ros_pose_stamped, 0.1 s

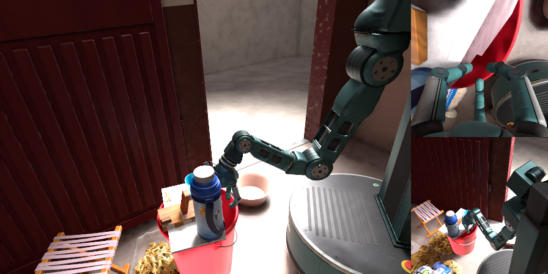R 486 141 350, -1 2 -100, -85 -53 0, 32, tips 0 -24 153, 21 12 152, -21 12 153. Camera 291 795 979, 32 -83 -46, -95 -31 -9
pose: {position: {x: 0.4858, y: 0.1408, z: 0.3501}, orientation: {x: -0.874, y: 0.487, z: 0.008, w: 0.005}}
gripper: {position: 0.0318}
thumb: {thumb_x: 0.0000, thumb_y: -0.0245, thumb_z: 0.1526}
index: {index_x: 0.0209, index_y: 0.0120, index_z: 0.1521}
middle: {middle_x: -0.0208, middle_y: 0.0120, middle_z: 0.1527}

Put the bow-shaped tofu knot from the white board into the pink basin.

pose: {position: {x: 0.4945, y: 0.1410, z: 0.3720}, orientation: {x: -0.874, y: 0.487, z: 0.008, w: 0.005}}
gripper: {position: 0.0430}
thumb: {thumb_x: 0.0000, thumb_y: -0.0314, thumb_z: 0.1526}
index: {index_x: 0.0274, index_y: 0.0160, index_z: 0.1531}
middle: {middle_x: -0.0273, middle_y: 0.0160, middle_z: 0.1527}
